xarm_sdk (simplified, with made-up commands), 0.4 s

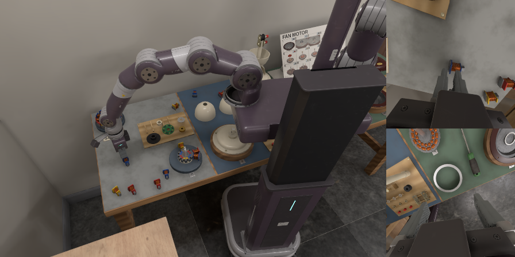R 232 -333 248, 0 0 -100, 0 -100 0, 94. L 64 676 63, 0 0 -100, -92 -38 0, 15. Base. Camera -665 403 967, 68 -3 -73, -8 -100 -3
right.set_servo_cartesian([232.5, -332.8, 247.6, -180.0, 0.1, 0.0])
right.set_gripper_position(850)
left.set_servo_cartesian([63.9, 675.6, 63.2, 179.9, 0.0, -67.5])
left.set_gripper_position(135)
base.move(0.0, 0.0, 0.0)

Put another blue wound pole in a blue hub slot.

right.set_servo_cartesian([232.4, -332.1, 247.8, -179.9, 0.1, 0.0])
left.set_servo_cartesian([64.4, 675.2, 55.8, 179.9, 0.0, -68.0])
base.move(0.1, -0.1, 0.0)
